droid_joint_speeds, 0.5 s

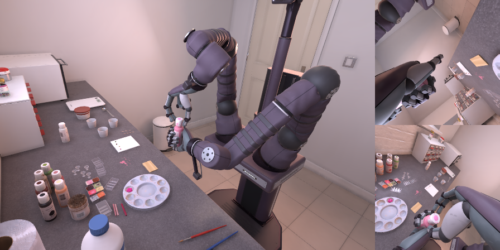R joints -56 32 -29 70 141 -101 -77, 518 -17 259, 1 0 -100, 21 -98 0, 38, tips 15 15 139, 23 68 141, 6 69 141, -9 32 70, -22 32 63. L joints -4 25 2 125 -98 -61 -61, 571 -71 163, 65 -76 -8, 76 64 13, 0, tips 73 -108 89, 22 -29 64, 6 -25 55, -11 -23 53, -26 -27 67. Torso joints 478. Camera 910 514 594, -56 -68 -47, -79 61 5

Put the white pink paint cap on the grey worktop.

[0.04, 0.06, -0.02, -0.08, 0.07, -0.11, 0.14, 0.67, 0.000, 0.000, 0.000, 0.000, 0.000, 0.000, 0.000, 0.000, 0.000, 0.000, 0.000, 0.000, 0.000, 0.000, 0.000, 0.00, 0.00, 0.00, 0.00, 0.00, 0.00, 0.00, 1.00, 0.000, 0.000, 0.000, 0.000, 0.000, 0.000, 0.000, 0.000, 0.000, 0.000, 0.000, 0.000, 0.000, 0.000, 0.000, 0.000]
